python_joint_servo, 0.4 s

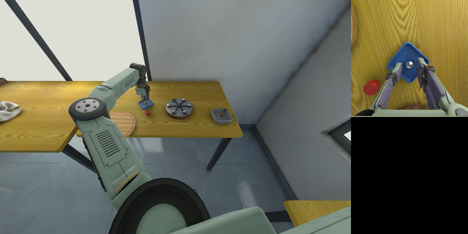R joints -34 97 98 65 86 76 -94, 918 31 45, 19 1 -98, 88 -44 16, 36. Torso joints 592. Base. Camera 233 -19 581, 65 -17 -74, -24 -97 0
arm.servo_j([-0.601, 1.692, 1.719, 1.130, 1.507, 1.331, -1.642])
arm.gripper.move(0.036)
torso.move(0.592)
base.move(0.000, 0.000, 0.000)

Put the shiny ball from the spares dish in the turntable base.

arm.servo_j([-0.591, 1.671, 1.731, 1.114, 1.519, 1.311, -1.637])
